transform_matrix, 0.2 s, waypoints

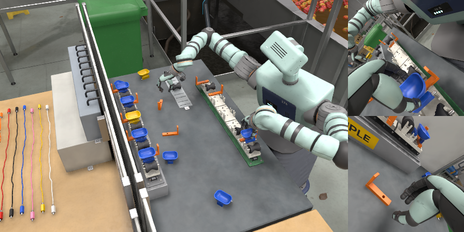R 454 -470 924, 0 0 -100, 71 -70 0, 26, tips 13 20 105, 18 59 105, 3 59 106. L 377 27 954, 0 1 -100, 33 94 1, 38, tips 13 -14 104, 18 -65 105, 3 -65 105. Base. Camera 1178 563 1904, -44 -59 -68, -79 61 -2
right matrix: 0.702 0.712 -0.001 0.454 0.712 -0.702 0.003 -0.470 0.001 -0.002 -1.000 0.924; gripper: 0.026; thumb: 0.013 0.020 0.105; index: 0.018 0.059 0.105; middle: 0.003 0.059 0.106
left matrix: -0.944 0.329 -0.001 0.377 0.329 0.944 0.006 0.027 0.003 0.005 -1.000 0.954; gripper: 0.038; thumb: 0.013 -0.014 0.104; index: 0.018 -0.065 0.105; middle: 0.003 -0.065 0.105
base: 0.000 0.000 0.000

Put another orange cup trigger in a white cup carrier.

right matrix: 0.710 0.705 -0.002 0.467 0.705 -0.710 0.005 -0.467 0.002 -0.005 -1.000 0.909; thumb: 0.012 0.020 0.104
left matrix: -0.943 0.328 -0.052 0.378 0.328 0.945 0.022 0.028 0.056 0.004 -0.998 0.951; gripper: 0.024; thumb: 0.014 -0.034 0.099; index: 0.018 -0.050 0.102; middle: 0.003 -0.057 0.103
